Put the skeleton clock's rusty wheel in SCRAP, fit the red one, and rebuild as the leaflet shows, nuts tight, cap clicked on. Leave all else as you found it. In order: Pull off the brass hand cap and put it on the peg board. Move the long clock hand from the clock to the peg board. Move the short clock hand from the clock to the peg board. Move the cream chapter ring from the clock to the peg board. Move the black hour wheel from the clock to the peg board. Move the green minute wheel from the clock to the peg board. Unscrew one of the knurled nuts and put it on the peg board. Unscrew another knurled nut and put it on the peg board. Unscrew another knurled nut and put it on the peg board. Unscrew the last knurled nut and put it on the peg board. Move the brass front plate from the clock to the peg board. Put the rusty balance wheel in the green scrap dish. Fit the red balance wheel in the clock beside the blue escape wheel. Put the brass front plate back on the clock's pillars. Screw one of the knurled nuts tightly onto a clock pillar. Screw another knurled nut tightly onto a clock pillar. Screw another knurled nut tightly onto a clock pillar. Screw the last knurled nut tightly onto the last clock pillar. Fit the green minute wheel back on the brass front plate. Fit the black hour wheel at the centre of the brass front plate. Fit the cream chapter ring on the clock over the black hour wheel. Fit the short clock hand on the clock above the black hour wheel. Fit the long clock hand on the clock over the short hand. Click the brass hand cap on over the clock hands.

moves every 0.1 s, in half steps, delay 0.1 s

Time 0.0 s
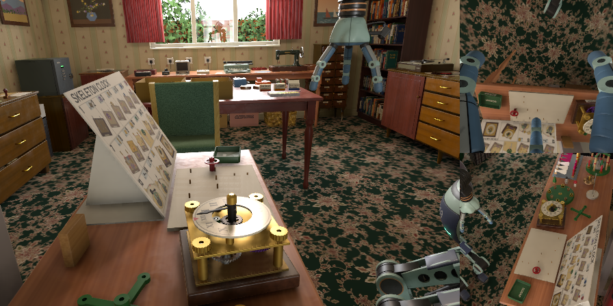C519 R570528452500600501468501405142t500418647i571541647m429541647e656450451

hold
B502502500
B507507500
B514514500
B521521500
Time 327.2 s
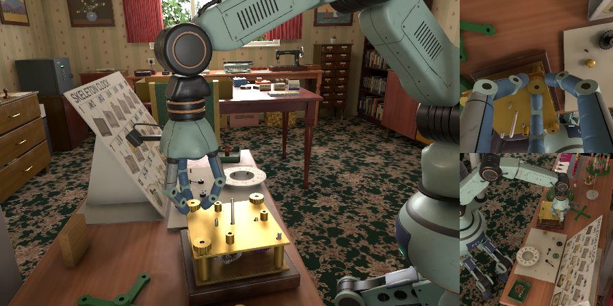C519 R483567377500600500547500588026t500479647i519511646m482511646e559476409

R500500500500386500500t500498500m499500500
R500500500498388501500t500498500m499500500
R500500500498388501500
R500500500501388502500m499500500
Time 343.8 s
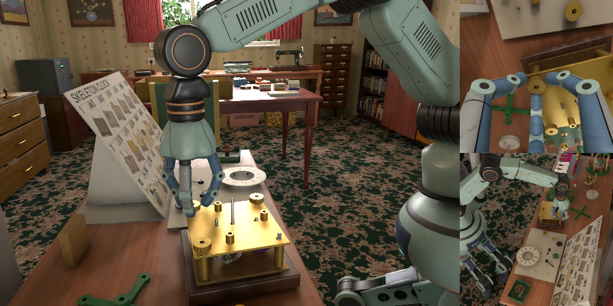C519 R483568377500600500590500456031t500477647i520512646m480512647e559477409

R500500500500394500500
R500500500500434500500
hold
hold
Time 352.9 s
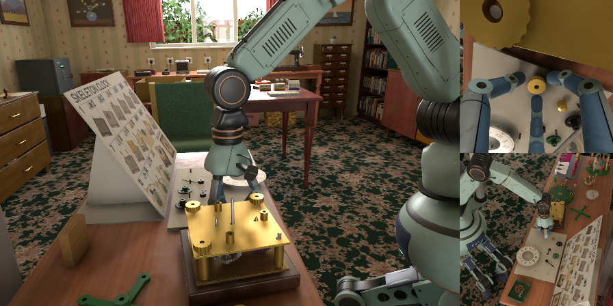C519 R499585399500600500400500504035t500474646i522512646m478513646e566469420

hold
Rt500505500i496498500m503498500
hold
Rt500505500i496498500
Rt500505500i496498500m503498500
Rt500505500i496498500
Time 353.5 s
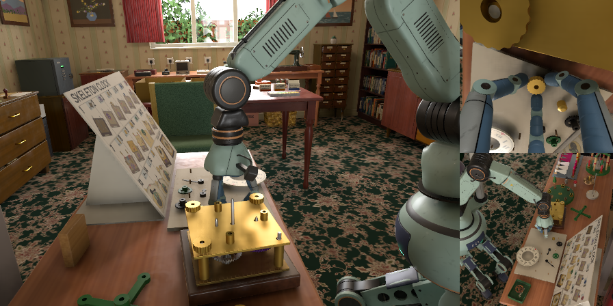C519 R499585399500600500400500504027t500479646i519510646m480512646e566469420

Rt500505500i496498500m503498500
Rt500499500i501500500m503498501
Rt500501499i498499499m500499500
Rt500507497i492495496m506496497
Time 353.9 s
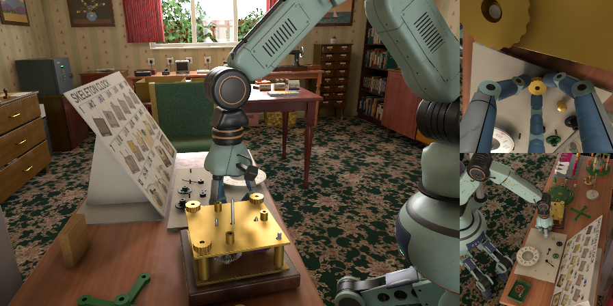C519 R499585399500600500400500504022t500482647i516510647m482511647e566469420

Rt500511495i487493493m510494494
Rt500510496i488493494
hold
hold
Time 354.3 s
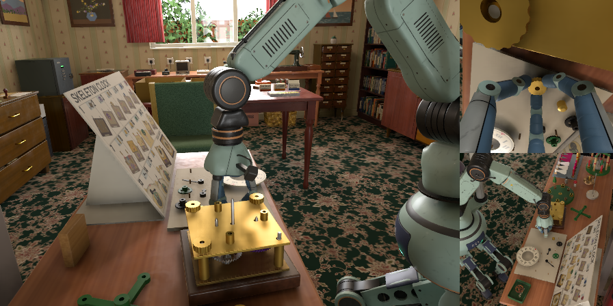C519 R499585399500600500400500504019t500484646i515509646m483510646e566469420

R500482500m510494495
R500464500500494500500
R500450500500472500500
R500442500500444500500
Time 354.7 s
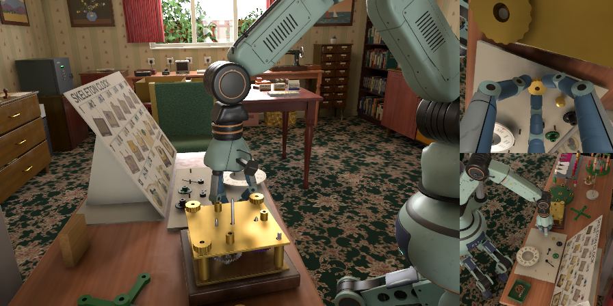C519 R499581399500600500400500503019t500484646i515509646m483510646e568468420

R500436500500418500500t500509496m511494495
R501434497500400500500t500510495i487492493m513493493
R504432491500392500500t500512494i486491492m514492492
R509436482500392500500i485491492m515491492
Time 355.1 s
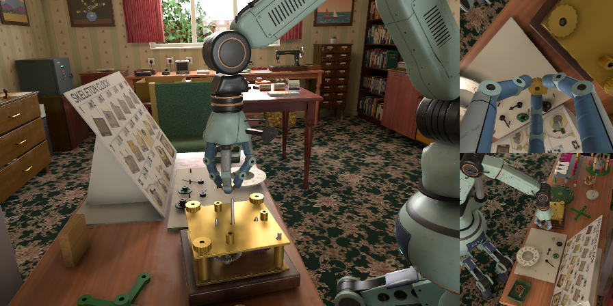C519 R499567399500600500414500448019t500484646i515509646m483510646e573464422

R513444468500390500500
R520458456500392500500i484492492
R523472445500392500500
R526486439500390500500
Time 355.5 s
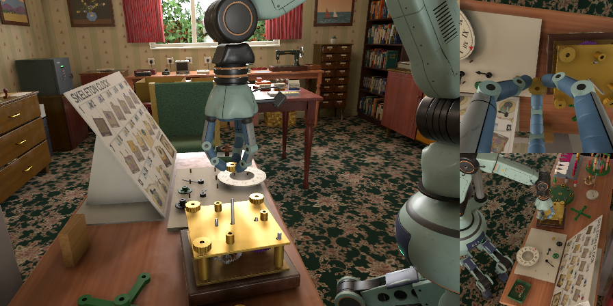C519 R501555393500600500478500402018t500484646i515508646m484510645e578461421

R527494436500390500500
R527498436500390500500
R528500438500392500500
R530502437498390501500
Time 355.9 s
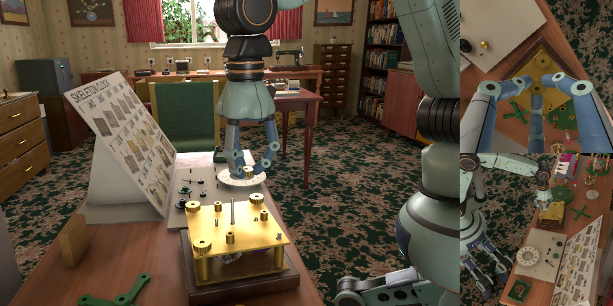C519 R507553379500600501556500417018t500484646i515508646m484510645e580460417

R529502435498392501500
R527502436500392500500i484493492
R526506439499390498500
R524510442499396498500
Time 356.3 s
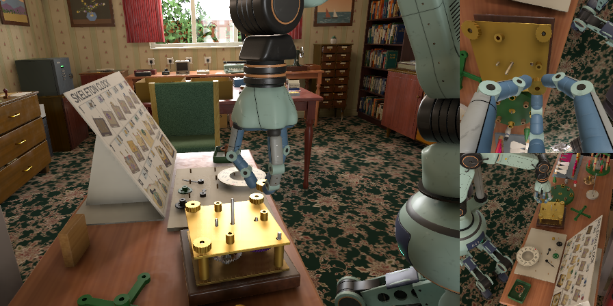C519 R513554365500600501599500485018t500484646i515508646m484510646e580461413

R520520453498410501500
R514528470498432501500
R507520487498460501500
hold
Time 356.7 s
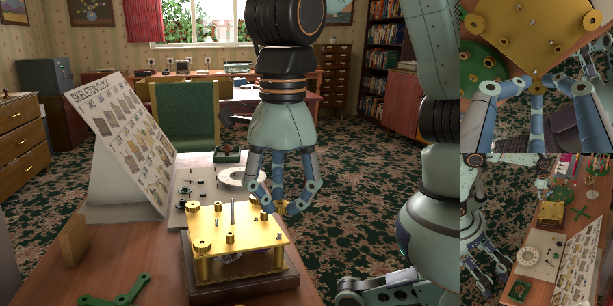C519 R518558355500600501587500549018t500484646i515508646m484510646e579462408

R500500500t500510495i486495493m512492493
Rt500508497i489496495m510493495
hold
R498502501
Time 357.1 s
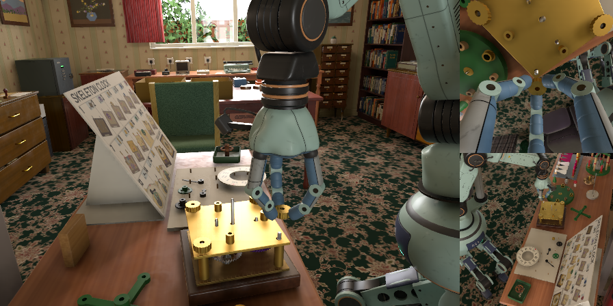C519 R518559355500600500584500554019t500484646i514509646m483510646e579462408

R497506499
R497508499
R500510500
R500510500
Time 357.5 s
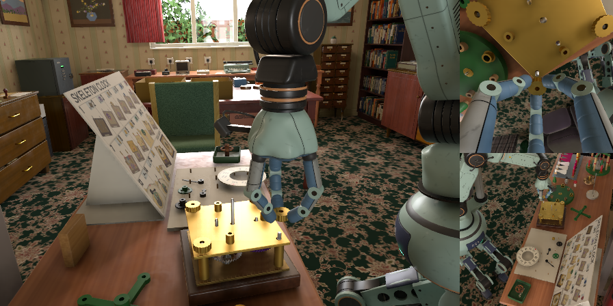C519 R517560354500600500584500554019t500484646i514509646m483509646e579463408

R500510500
R500510500
R500508500
R500508500
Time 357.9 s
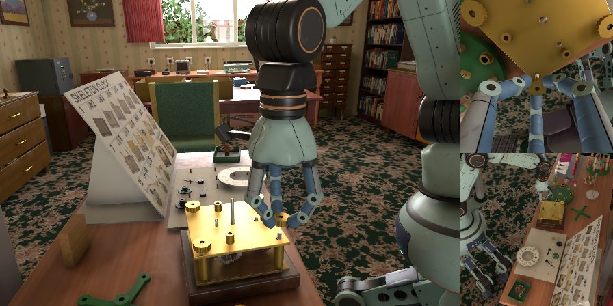C519 R518562355500600500584500554019t500484646i514509646m483509646e578463407

R500510500i490494495m512495494
R500510500
R500510500
R500510500
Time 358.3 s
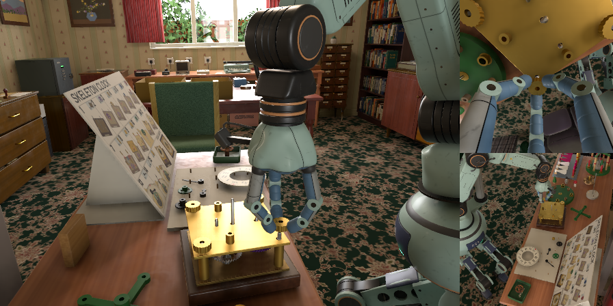C519 R517564355500600500584500554019t500484646i515509646m483510646e577463407

R500510500
R500510500
R500510500m510493495
R500506500
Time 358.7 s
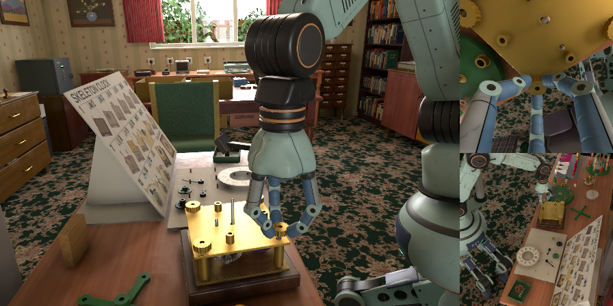C519 R517566355500600500584500554019t500484646i515509646m484510646e577464406

Rt500509495i488495494m511493494
Rt500510495i487494494m513492494
Rt500511495i486494493m513492493
R502502499501504497500t500511495
R503502501501522497500i485494492m514491492
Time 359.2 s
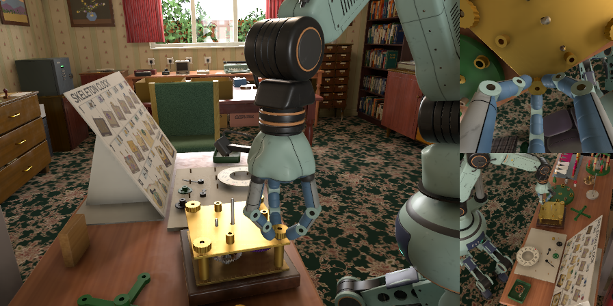C519 R517567355500600500584500554019t500484646i515508646m484510646e576464406

R504502500500548500500t500512494i484493492m515491492
R504502500500580500500
R504502500500606500500i484494492m514491492
R504502500502618499500
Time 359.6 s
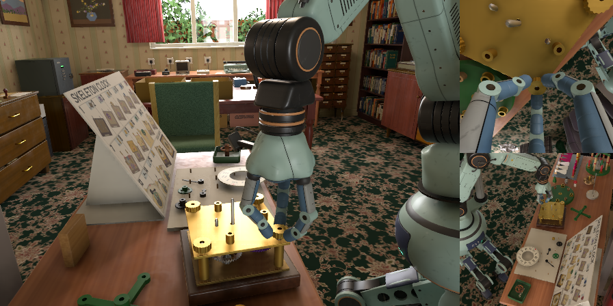C519 R517567355500600500599500512018t500484646i515507646m484510645e576464406

R504502498501618497500
R504502498499618498500
R503502496500618500500
R503502496502618499500
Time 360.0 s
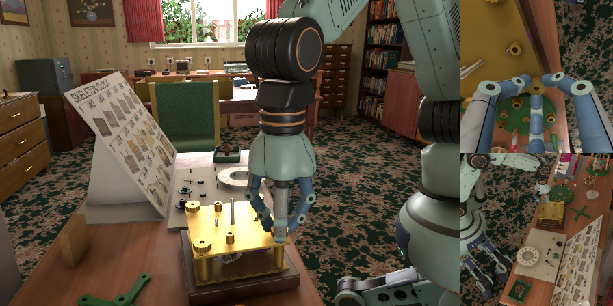C519 R518567355500600500573500432018t500484646i515507646m484509645e576464406

R501502497500620500500
R501502497500620500500i484496493
R501502497500620500500
R498502496499618498500
